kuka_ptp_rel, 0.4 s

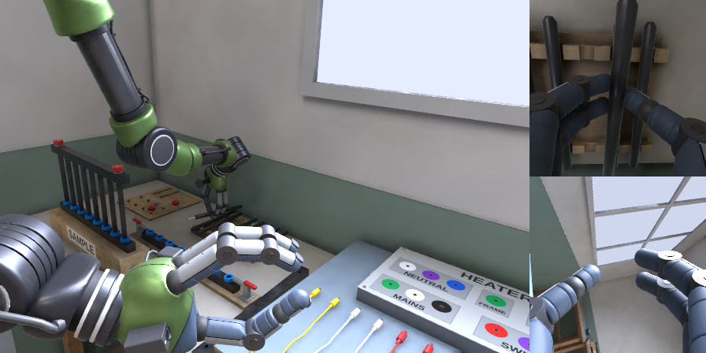R joints 0 -48 141 0 -28 1, 404 -221 423, 97 0 25, -25 0 97, 30, tips 0 -24 146, 12 23 147, -12 23 147. L joints 54 17 64 -44 -80 -95, 292 655 79, -11 -2 -99, -68 73 6, 7, tips 0 12 144, 12 -13 146, -12 -13 146. Torso joints 751. Base. Camera 357 -504 619, 8 94 -34, 100 -8 3

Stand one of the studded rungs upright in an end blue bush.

R: PTP_REL {A1 0.28, A2 -0.02, A3 -0.01, A4 0.54, A5 0.04, A6 -0.58}
L: PTP_REL {A1 3.81, A2 2.70, A3 -2.58, A4 -9.10, A5 -2.05, A6 -14.38}
L: GRIP(0.0)
